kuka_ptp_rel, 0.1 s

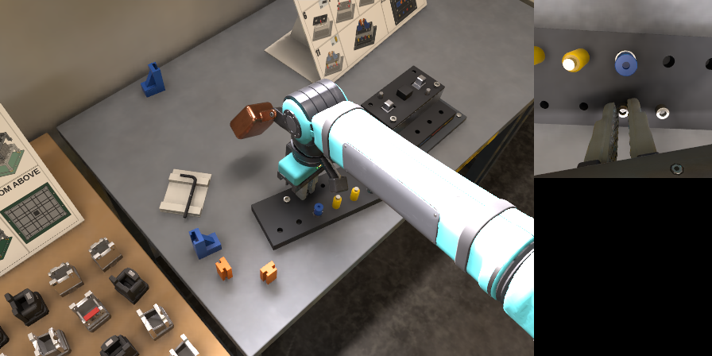R joints 22 5 102 0 73 -10, 649 -236 34, 0 1 -100, 21 98 1, 12. Camera 428 200 823, 32 -44 -84, -81 -59 0

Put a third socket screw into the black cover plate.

PTP_REL {A1 0.06, A2 -0.19, A3 -1.33, A4 0.00, A5 1.58, A6 -0.55}
GRIP(0.0)
